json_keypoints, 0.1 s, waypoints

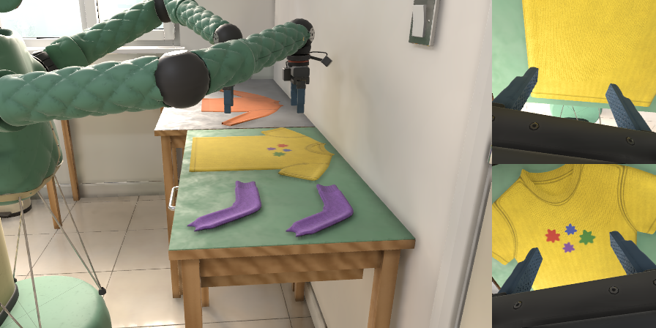R 924 15 934, 2 0 -100, 0 -100 0, 92. L 717 97 917, 0 0 -100, -12 -99 0, 92. Base. Camera 670 -1247 1220, 7 93 -35, 100 -8 0
{"right": {"points": [921.6, 15.5, 1053.8, 923.7, 71.1, 933.7, 923.6, -40.9, 934.0]}, "left": {"points": [717.5, 96.7, 1037.4, 710.5, 41.4, 917.3, 723.7, 152.6, 917.6]}, "base": [0.0, 0.0, 0.000]}

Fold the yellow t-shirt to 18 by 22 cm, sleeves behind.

{"right": {"points": [934.5, 59.7, 1039.9, 944.3, 108.7, 920.2, 944.8, 10.3, 920.4]}, "left": {"points": [684.3, 111.1, 1026.4, 677.6, 62.6, 906.3, 690.6, 160.4, 906.6]}}
